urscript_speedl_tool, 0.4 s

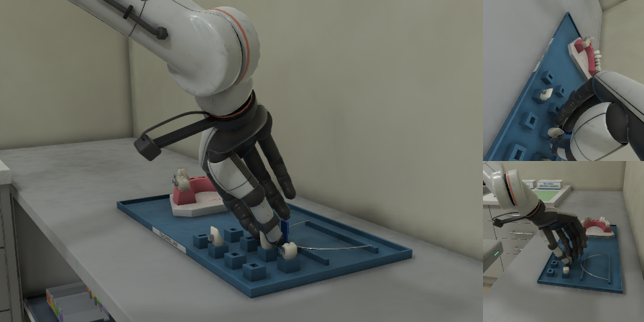R 28 251 822, 46 88 10, -31 5 95, 22, tips 21 45 177, 30 88 178, 6 88 178, -17 88 172, -39 91 155. Base. Camera 1159, 0 19 98, 100 2 0

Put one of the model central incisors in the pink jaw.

speedl(in_tool([0.001, 0.003, 0.001, 0.00, 0.00, 0.00]), a=5)
rq_move(228)
set_thumb([0.000, 0.006, 0.000])
set_index([0.000, -0.014, 0.000])
set_middle([0.000, -0.012, 0.000])
set_ring([0.000, -0.008, 0.000])
set_little([0.000, -0.010, 0.000])
set_base([0.000, 0.000, 0.000])
